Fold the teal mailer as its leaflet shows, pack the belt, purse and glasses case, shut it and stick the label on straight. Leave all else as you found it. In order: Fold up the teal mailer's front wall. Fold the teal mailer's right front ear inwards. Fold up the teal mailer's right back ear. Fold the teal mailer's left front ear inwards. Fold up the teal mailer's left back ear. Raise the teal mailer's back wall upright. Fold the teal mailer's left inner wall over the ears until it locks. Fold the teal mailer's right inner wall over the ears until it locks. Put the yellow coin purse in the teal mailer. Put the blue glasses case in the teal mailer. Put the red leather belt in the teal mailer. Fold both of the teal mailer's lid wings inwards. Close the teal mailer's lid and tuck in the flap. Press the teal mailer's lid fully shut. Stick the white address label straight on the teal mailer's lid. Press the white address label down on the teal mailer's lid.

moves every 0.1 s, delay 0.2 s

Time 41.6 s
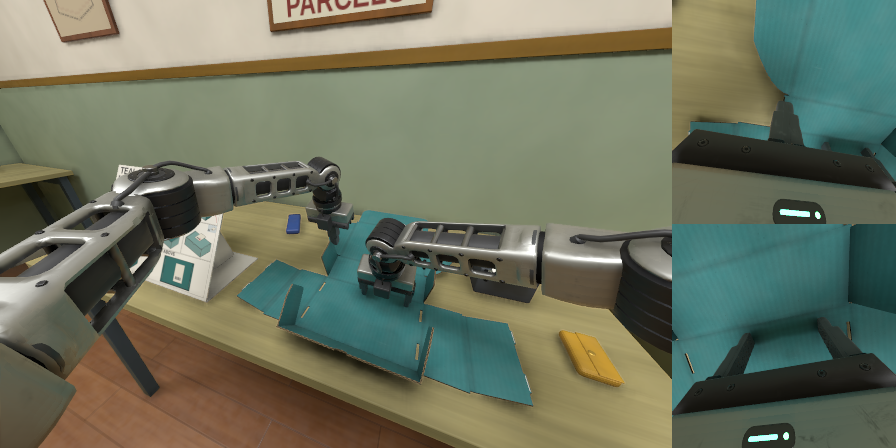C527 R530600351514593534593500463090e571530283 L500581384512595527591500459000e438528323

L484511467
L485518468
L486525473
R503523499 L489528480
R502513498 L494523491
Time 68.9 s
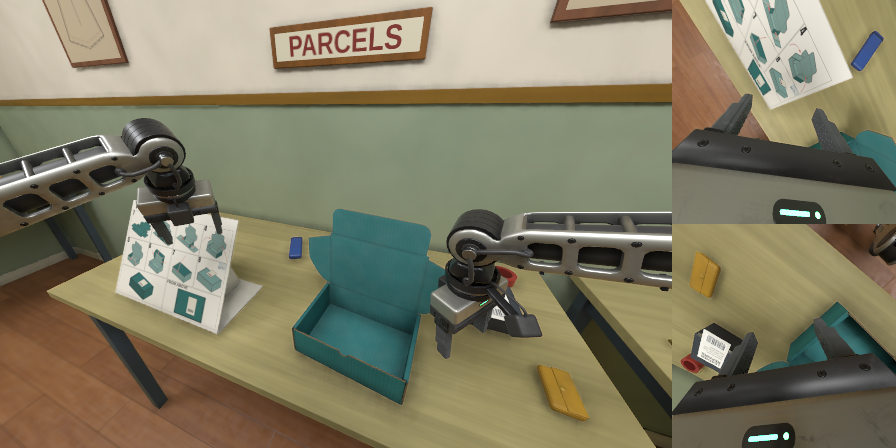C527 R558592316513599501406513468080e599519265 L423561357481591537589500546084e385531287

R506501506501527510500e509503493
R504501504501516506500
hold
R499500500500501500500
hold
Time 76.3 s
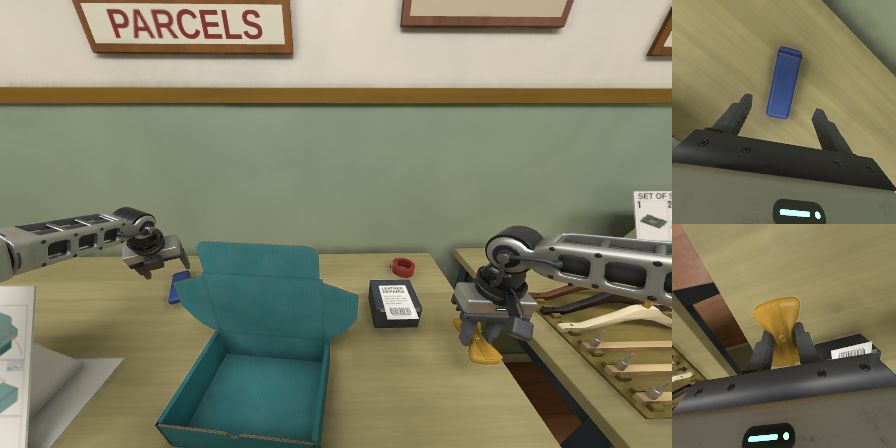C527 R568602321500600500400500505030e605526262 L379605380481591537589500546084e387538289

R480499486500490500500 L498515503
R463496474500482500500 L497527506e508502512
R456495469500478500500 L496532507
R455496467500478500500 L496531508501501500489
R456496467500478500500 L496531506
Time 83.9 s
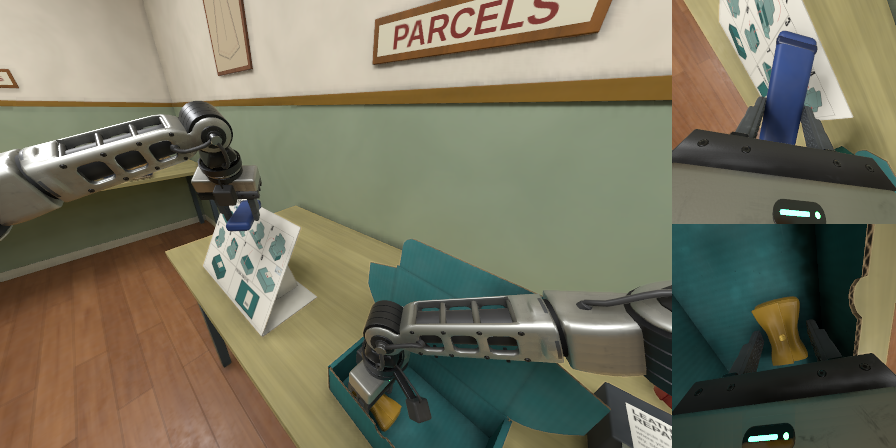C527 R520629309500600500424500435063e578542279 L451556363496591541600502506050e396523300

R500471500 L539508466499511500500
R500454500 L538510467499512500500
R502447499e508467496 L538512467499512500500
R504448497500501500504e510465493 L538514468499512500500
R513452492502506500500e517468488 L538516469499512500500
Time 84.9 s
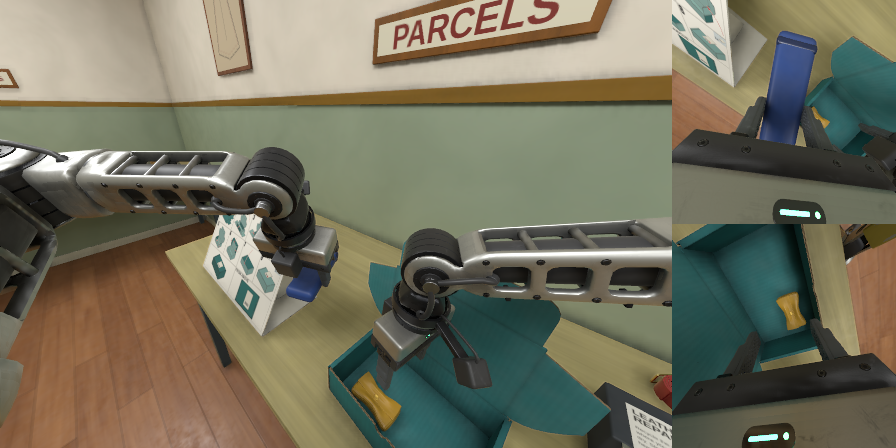C527 R530588302499600507414503450074e596515266 L493570327513592537593502463050e416519314

R531461480505515501500 L538521472499511500500e541506516
R531461481505515500503 L538522472499511500500e545506513
R531462482505515500500 L538522472499512500500e545506510
R532464482505515501504 L538521472499512500500
R533470484505515501500 L538521471499511500500
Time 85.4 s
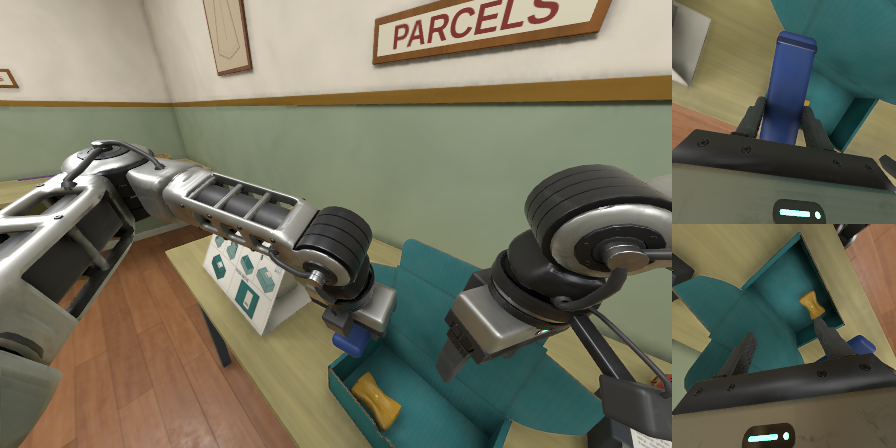C527 R547566291501598518403505477080e611505244 L515582311520593531582501443050e440521322

R534476488505514501503 L538522471499511499500
R536483491504513500500 L537522472499512499500
R537489493504512500500 L535520475500511500500
R539496496505510500500 L522512484500507500500
R541503499505507499505e511518468
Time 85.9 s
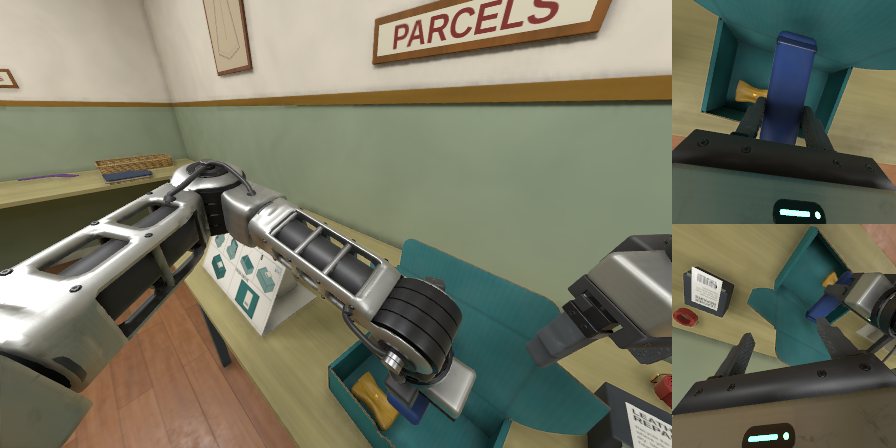C527 R567552284505596527400504504087e621508222 L536595295526593524568500426050e466528321

R541510502505505499500
R542515505505505499500
R545522507504505498500
R545526509504505498504
R545527510505505499500
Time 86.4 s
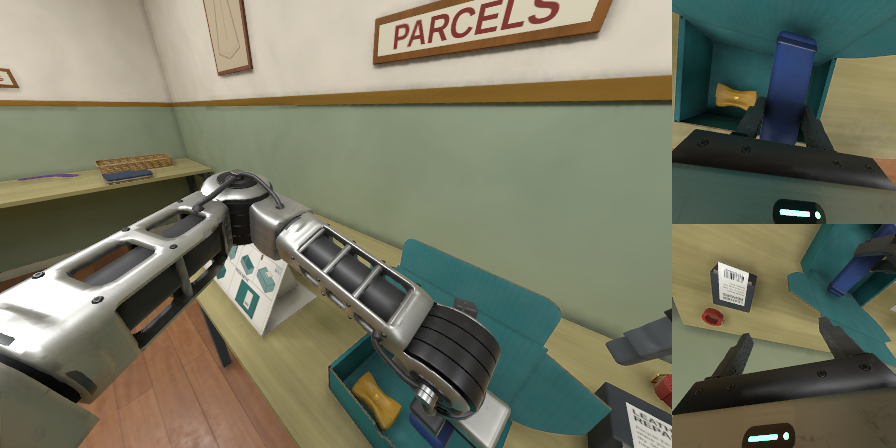C527 R590557284510593535402504517092e626521206 L539596292527593523565500424050e467529321

R546528510505505499500
R546528509505505499500
R545527510506505499505
R545527510506505499500
R546527510505505498500
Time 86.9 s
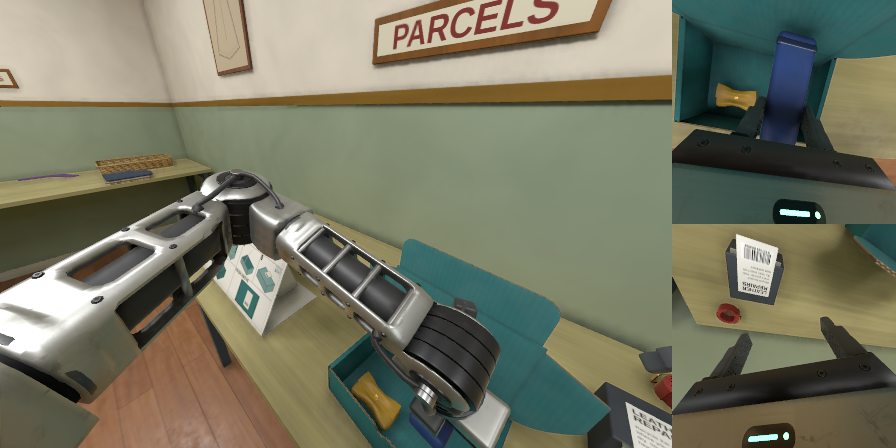C527 R615572290515590542404504527102e626531197 L539596292527593523565500424050e467529321

R546527510505505498500
R545527510505505499504
R545527510505505499500
R545527511506505499500e501499511
R545527511506505499500e502499516
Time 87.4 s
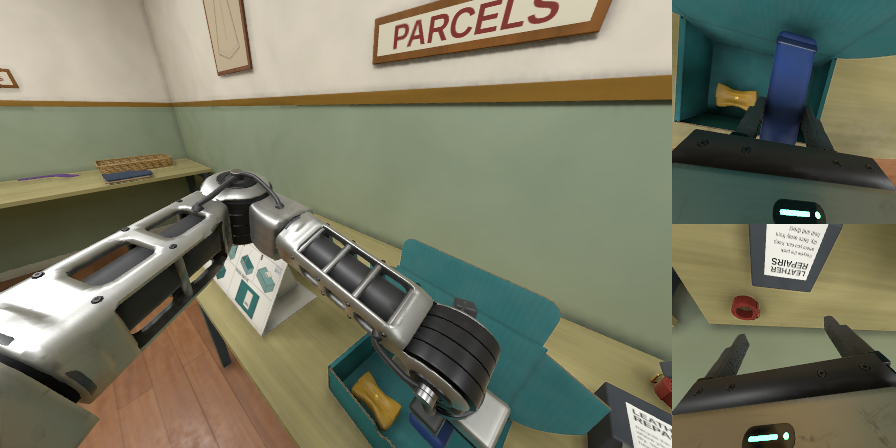C527 R641587295521585548407503536105e627534197 L539596292527593523565500424050e467529321

R545527511505505499505e502500520
R545527511505505499500
R542524511506505499500
R526514507
R508503504
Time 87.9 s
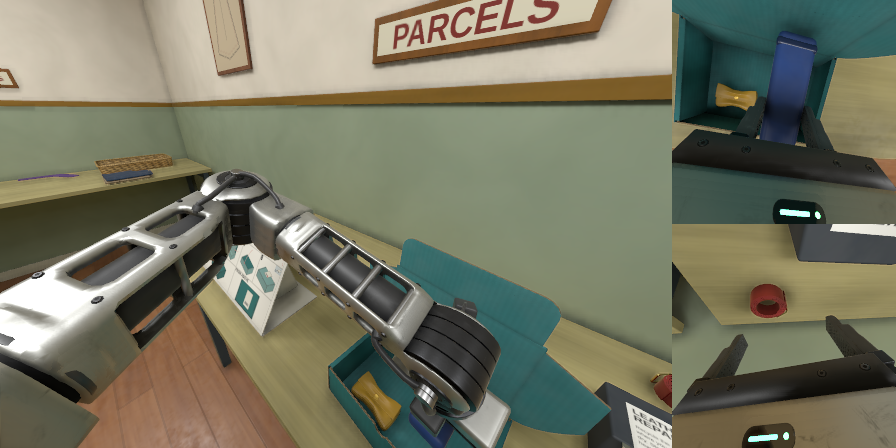C527 R666603299527580553411501545110e628535207 L539596292527593523565500424050e467529321

R500498503501501500500
hold
hold
hold
hold
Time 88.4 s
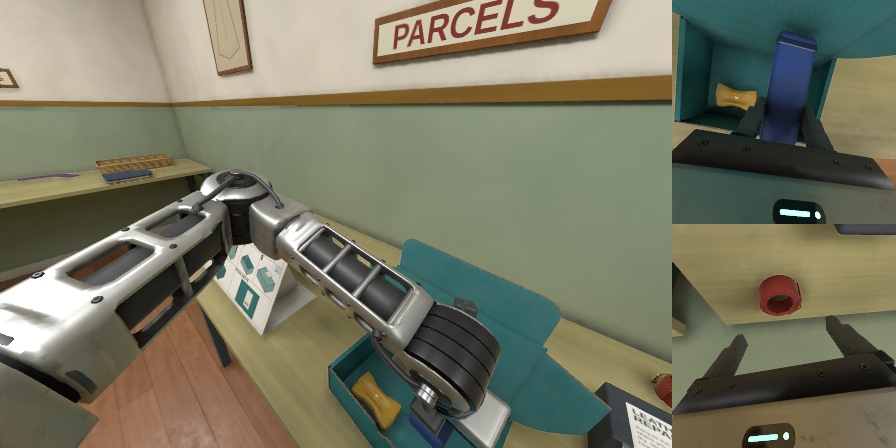C527 R670605301529579555412500547110e628536209 L539596292527593523565500424050e467529321

R499500501
hold
hold
hold
R505520509 L501515499
R510540517500500500490 L502530499
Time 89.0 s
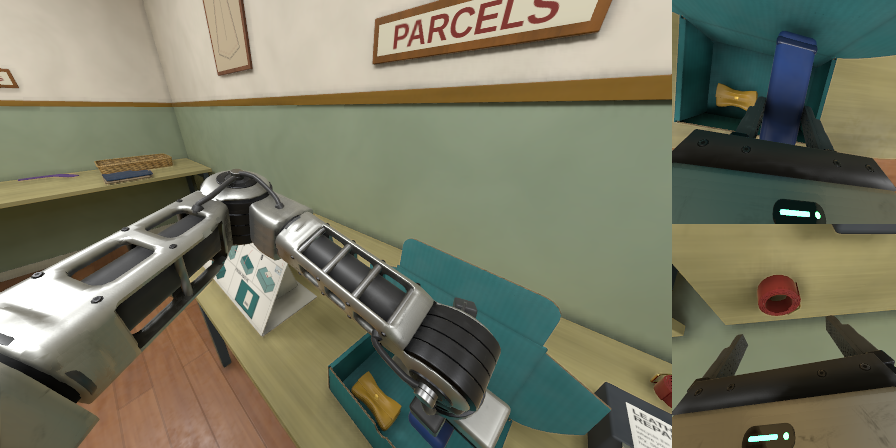C527 R670605301529579555412500547110e628536209 L539596292527593523565500424050e467529321

R510546518 L502536500
R508539514 L501535499
R505527509 L500535499
R504517505500500499462 L500535500
R502508503 L500531500
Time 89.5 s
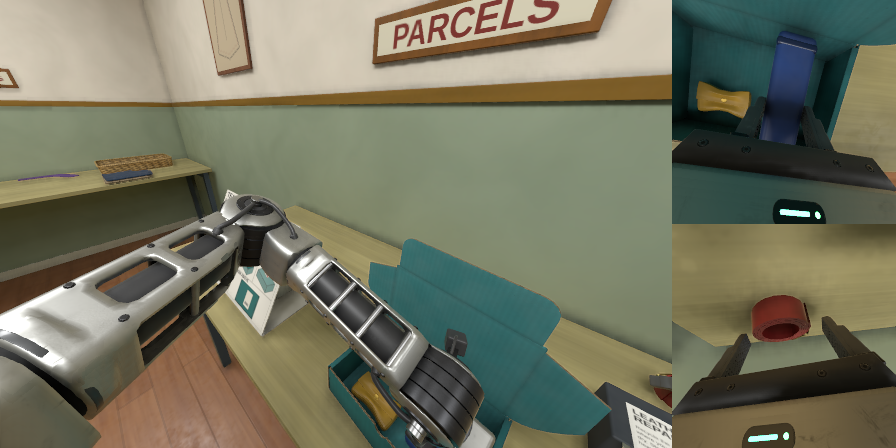C527 R674625309529579555412500547100e625546225 L540615292527593523565500424050e471540321

L500524499
L500517500
R499500498 L500510501
R497482494 L499506500
R494462489 L498504499499500502511
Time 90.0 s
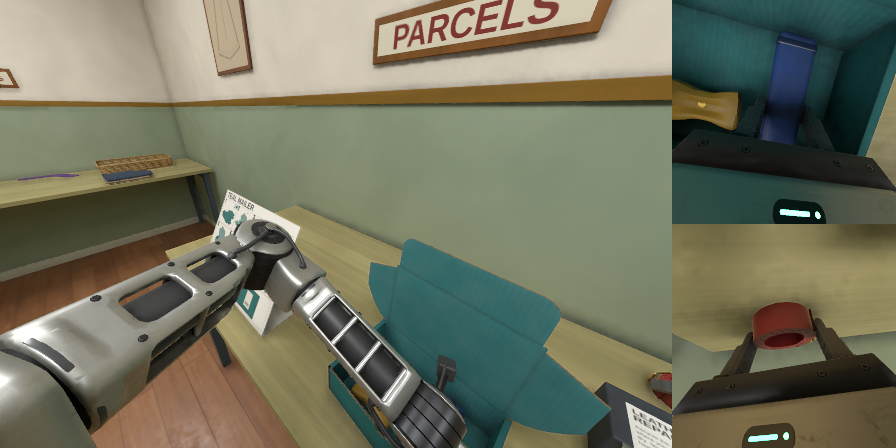C527 R675626310529579555412500547077e625548227 L540626292529593524565500424050e472547320

R490453488
R486456490 L500499500
R479464497500498501500e501483479 L501495500
R472472504500496501500 L500489500
R465482512500495500500 L500473500
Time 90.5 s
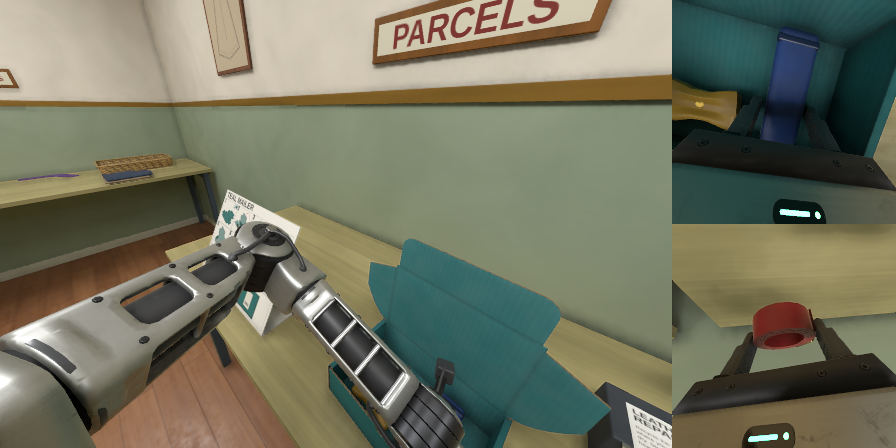C527 R670607305529578555411501547077e628537214 L540627292528593524565500424061e472548319

R459490518500494500500 L499458500
R455494522500494500500 L499451502
R453495523500494500500e499495515 L497453504499498500500
R453496523500494500500e498493518 L491463513496488499500
R454496522500494500500e497493521 L484474522492478498503
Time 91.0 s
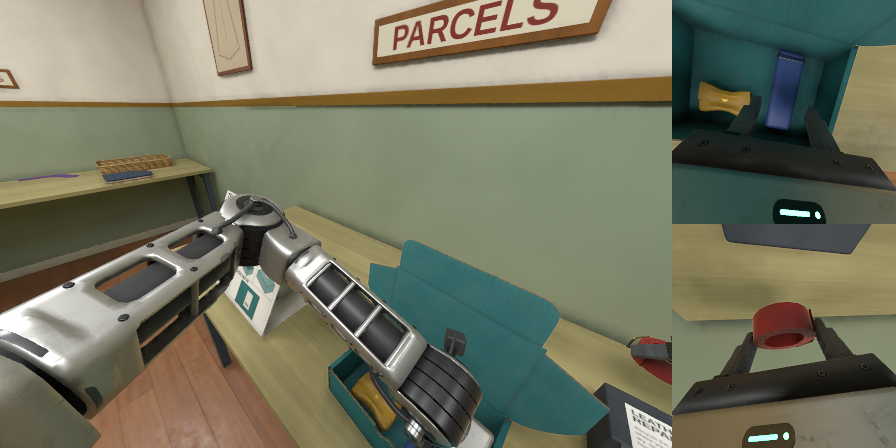C527 R645600315523579557407500536077e627533215 L539606293527593523565500424061e468535321

R453496522500493501500 L480481529490473497500
R453495522500493501500 L478483532490471497504
R454496522500494500500 L477484533490470497500
R454496522500494500500 L477484533490470497500
R453496523500493500500e491494528 L477484533490470498500
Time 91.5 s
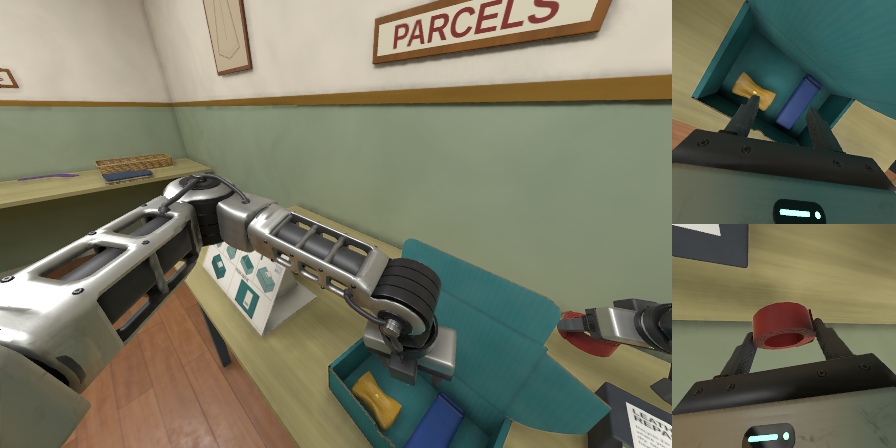C527 R622597326516579559403500526077e626530224 L530594306522596519591487461066e454531323

R457496521500494500500e490494527 L477484533490470498504
R474497512e493497517 L477484535490470497500
R492499503 L476483535490471497500
L477482536490471497500
L477483537490470497504
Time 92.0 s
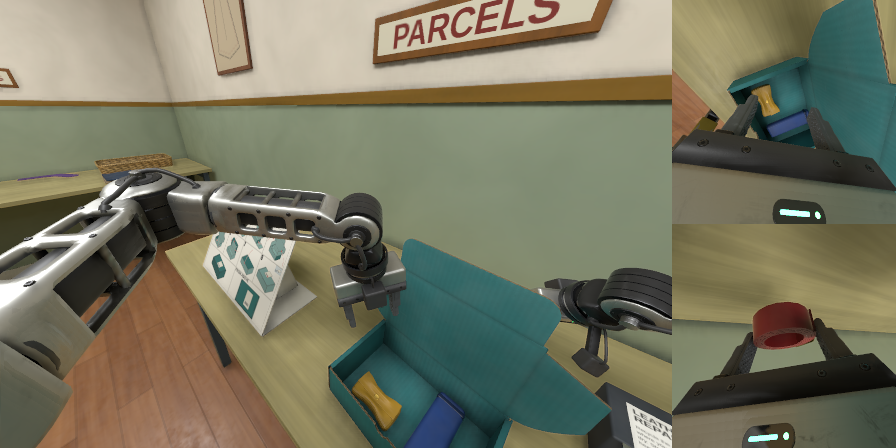C527 R602596335511579560401500517077e621528238 L516584327518598510594480526070e433529322

L477483538491470498500e484495495
L476483539491471498500e489493496
R500500500 L477482539491471498500
L476482540491470498504
L477482541491470497500
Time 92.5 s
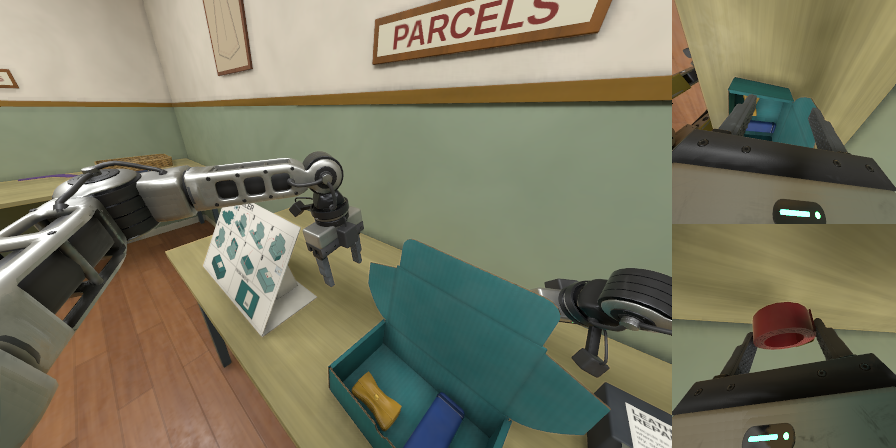C527 R602596335511579561401500517077e621528238 L502575349519598502563486577074e426527319

L477482541491471497500
L476482541491471498500
L478483538491472498500
L487490523495483499500
L496497507499495500503
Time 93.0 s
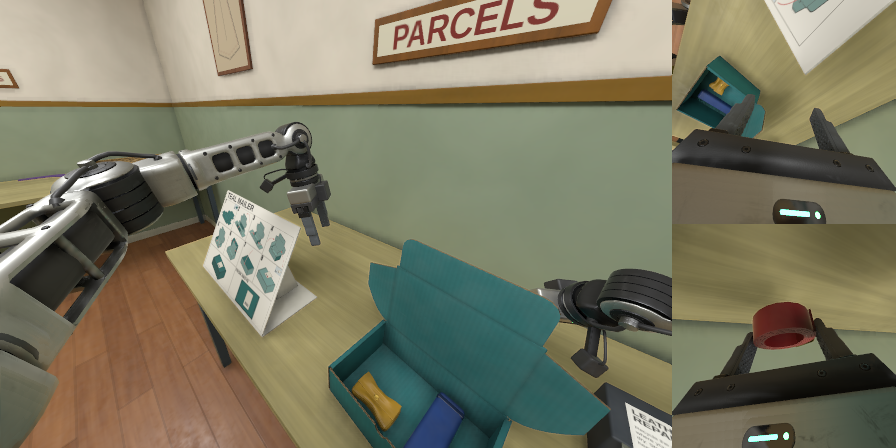C527 R602596335511579560401500517077e621528238 L491565369524597497516499599078e427526320

hold
hold
hold
hold
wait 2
R501500500
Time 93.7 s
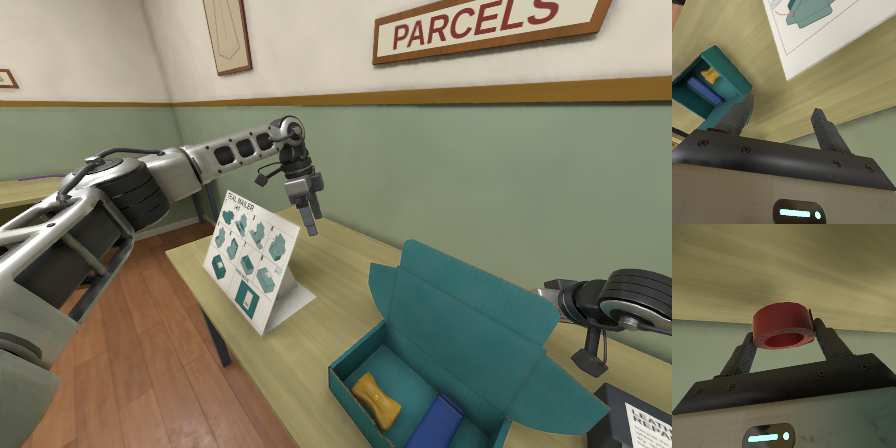C527 R602596335511579561401500517077e621528238 L489564373525597497507502600081e430525320

hold
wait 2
B496500496
B485500484
B470501468
R501497496 B456502454
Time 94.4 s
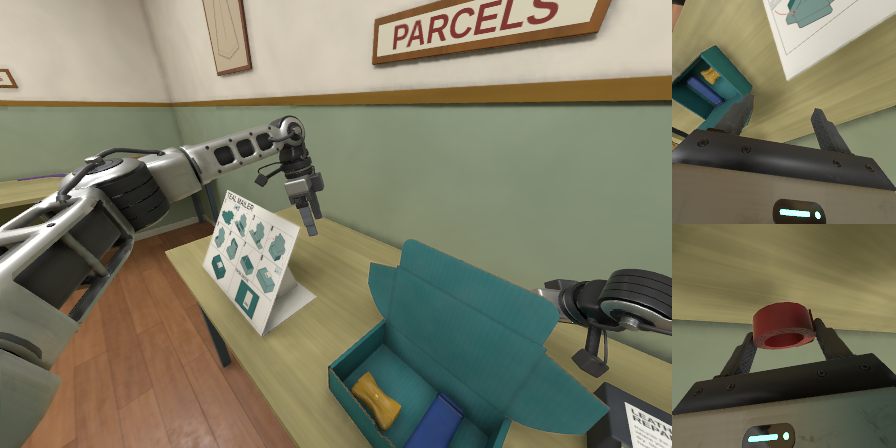C527 R602596335511579560401500517077e621528235 L489564373525597496506502600081e430525319

L501498498 B448502445
B445503442
R500500500 B449503446
B458502456
B472501470
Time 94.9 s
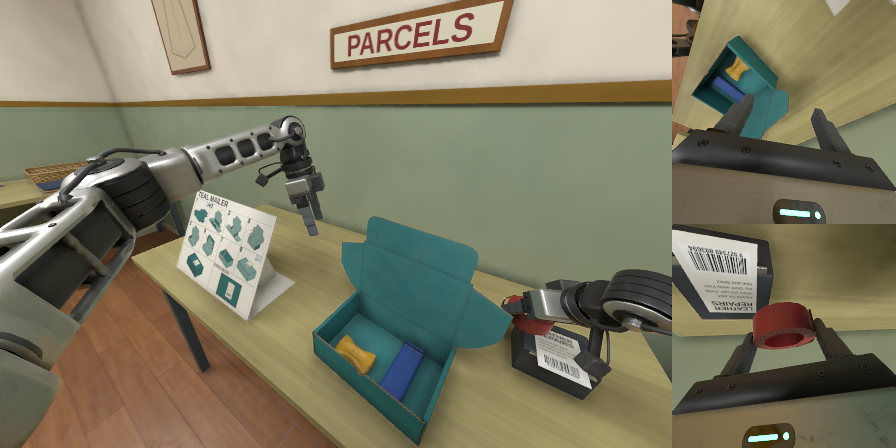C527 R603596335510579561401500517077e621528233 L489564373525597497507502600081e431525319

R499501502 B487500486
R499501503 L498502502
R499501503
hold
hold
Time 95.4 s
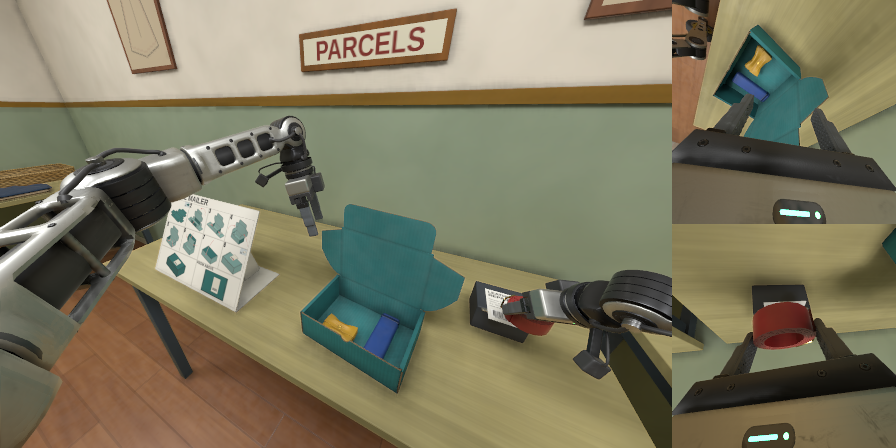C527 R603596335511579561401500517077e621528238 L488564373525597497506502600081e429525320

hold
hold
R479500491 L488518508
R457500482 L478536516
R449500480 L477543523
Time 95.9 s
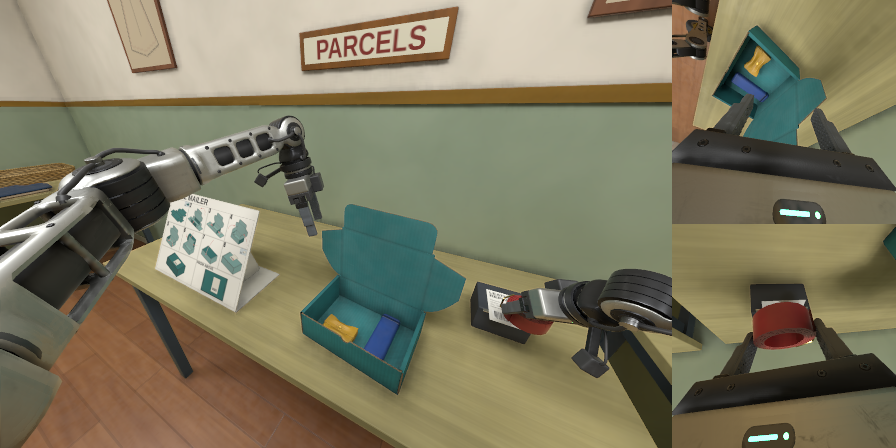C527 R599596334510579561401500517077e621528238 L486567374525597497507502600081e428526320

R451500482e493499514 L485539525
R452500486e490498520 L494524516
R452500491e487500525 L498508506
R452500497e482501530 L499500501
R453501504e478502533
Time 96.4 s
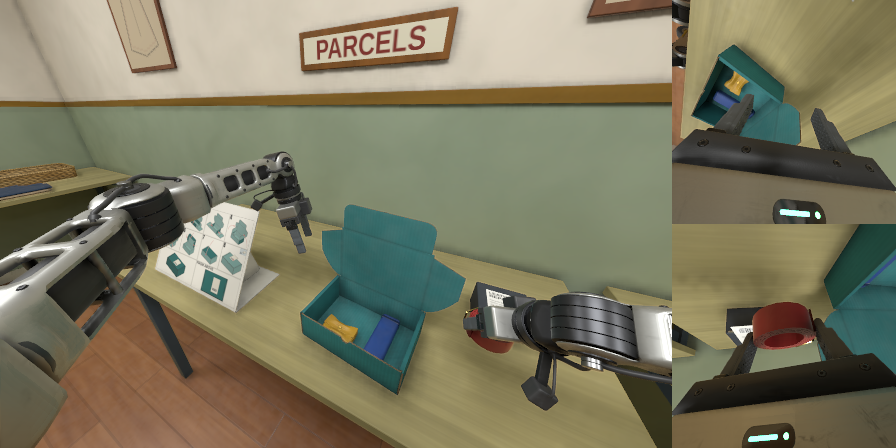C527 R574597325511579561401500517077e619529244 L480583383525597496507502600081e432533321

R455500513e472502536
R455499519e468502536
R455500524500499500500e463502535
R456500528
R457499530
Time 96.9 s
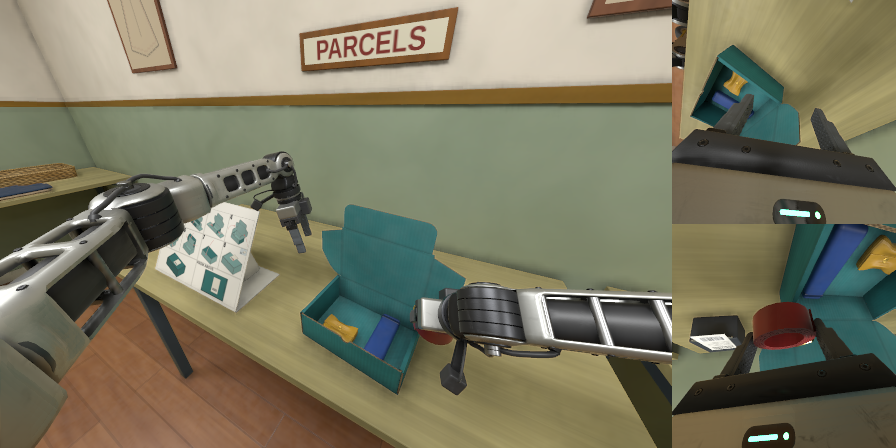C527 R546596333510579560401500517077e600529267 L480583383525597497507502600081e432533322

R456499530
R456499530
R456499530e453506519
R457500530e450507516
R460499528e453508511
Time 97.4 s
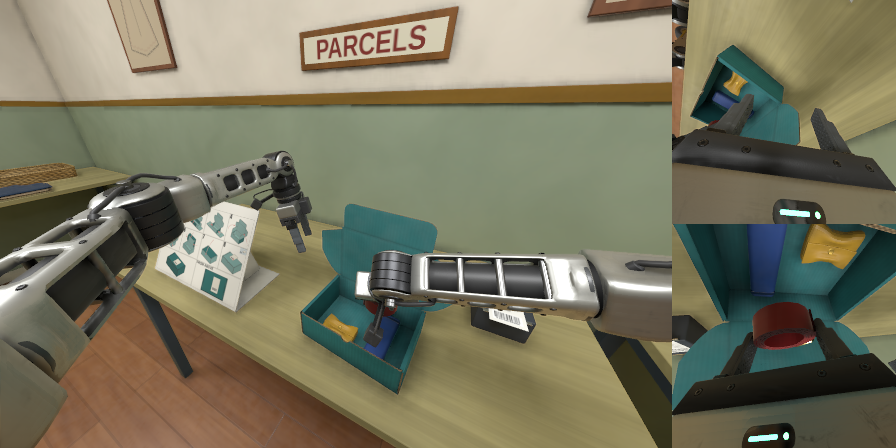C527 R522596349510579560401500517077e576534280 L480583383525597497507502600081e432533321

R475499517e471505505
hold
hold
hold
hold
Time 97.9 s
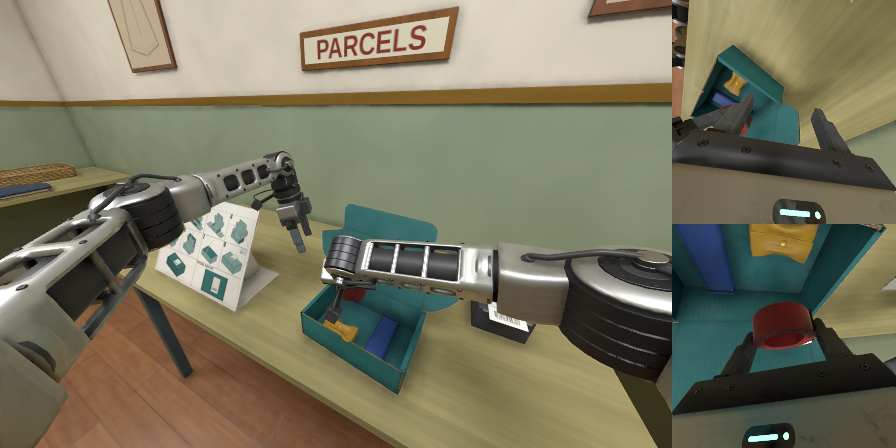C527 R510596357510579561401500516077e562536283 L480583383525597497507502600081e432533322

R500500500
hold
R500500501
L500500501
hold
R500500500
hold
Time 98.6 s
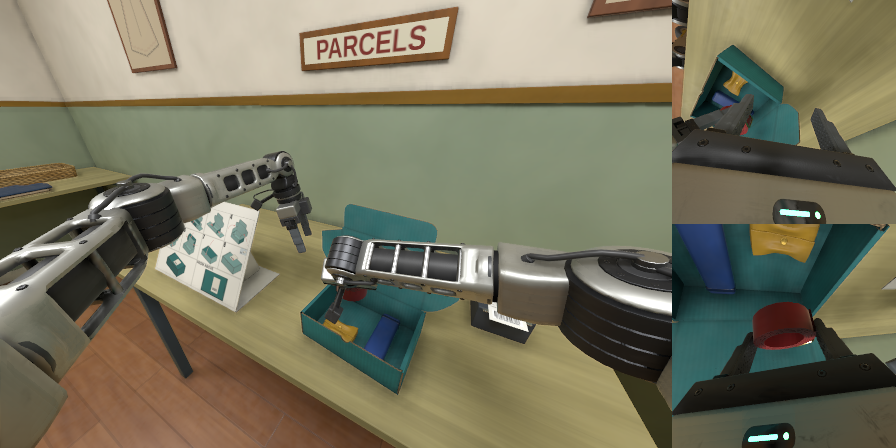C527 R510596357510579561401500516077e562536283 L480583383525597497506502600081e432533322

hold
R504514506
R508529512
R509536514
R508534512
R505528508
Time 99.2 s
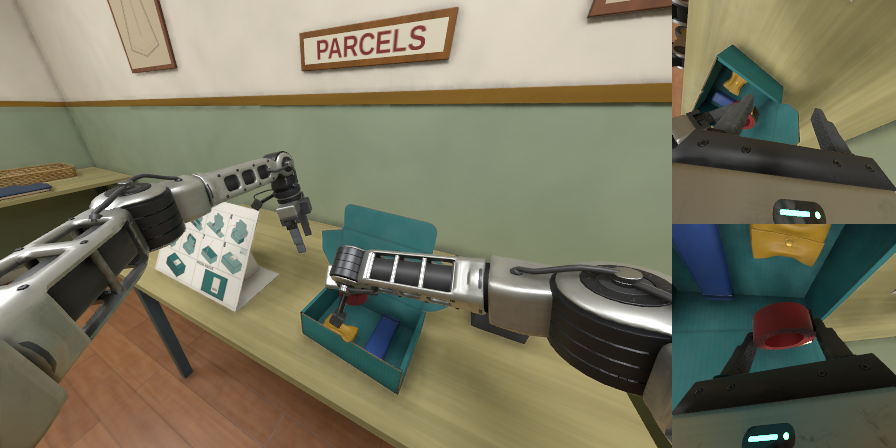C527 R513605361510579560401500517077e561540283 L480583383525597497507502600081e432533322

R503523504
R501521501
R500521500
R500520499
R499518498
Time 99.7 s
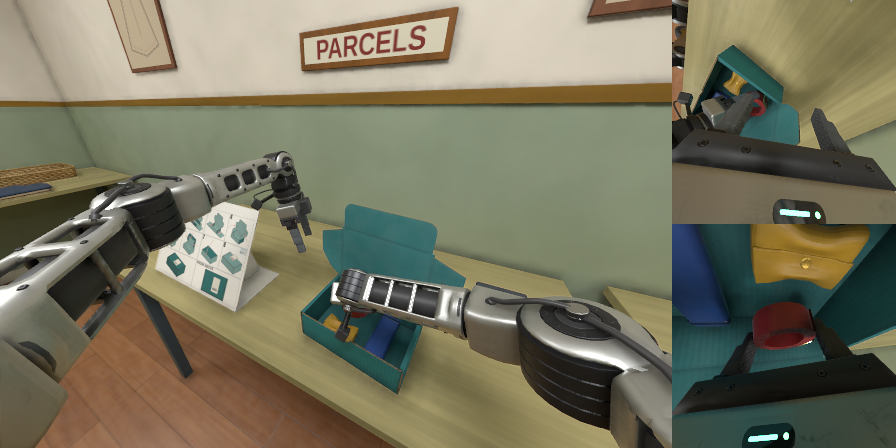C527 R515619364510579561401500516077e557550283 L480583383525597497507502600081e432533322

R499513499
R499508499
R500506498
R500506499499501500511
hold
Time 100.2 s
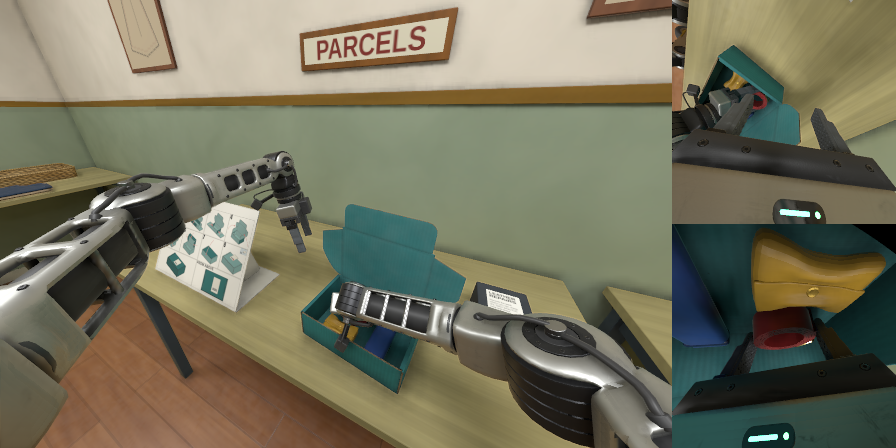C527 R514626364510578561401500516077e554555282 L480582384525597497507502600081e432533322

hold
hold
R500498499
R500495500
R500490500
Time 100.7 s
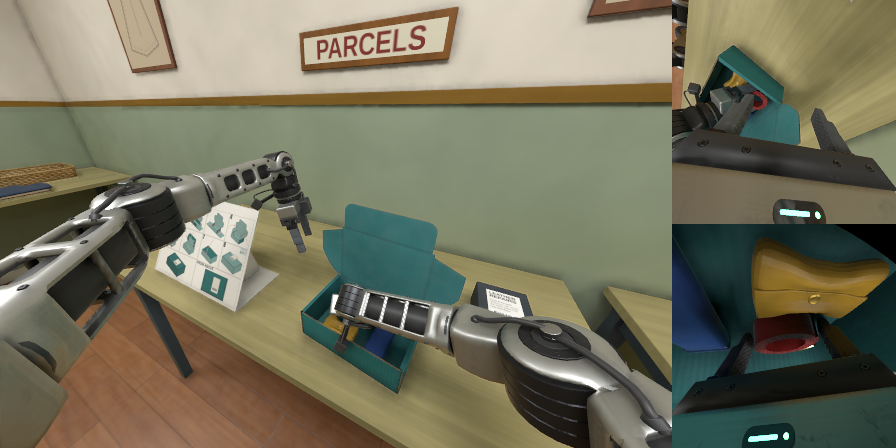C527 R514627364511579560401500517088e554556281 L480583383525597497507502600081e432533322

R499474499
R498458497
R496453490e516466504
R494458483500499500500
R505468478499497500500
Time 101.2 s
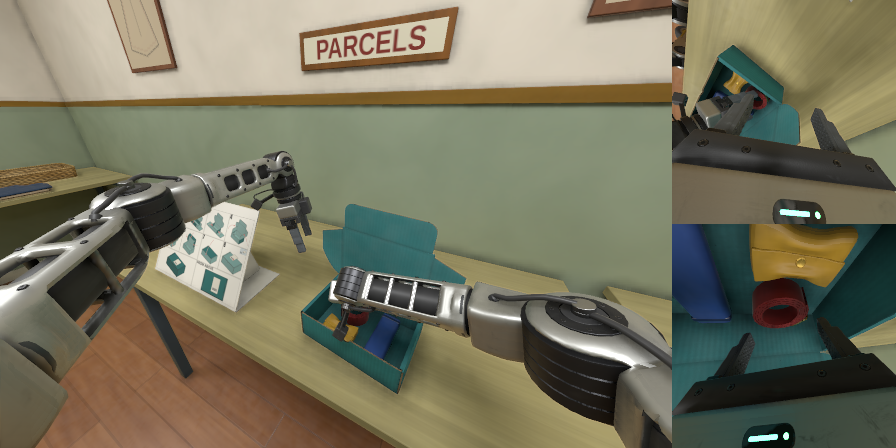C527 R513611361510579561401500517088e560545283 L480583383525597497507502600081e432533322

R520478475498496500497
R533485473497495500500
R539489472497493500500
R542491472497493499500
R542492472497493499500
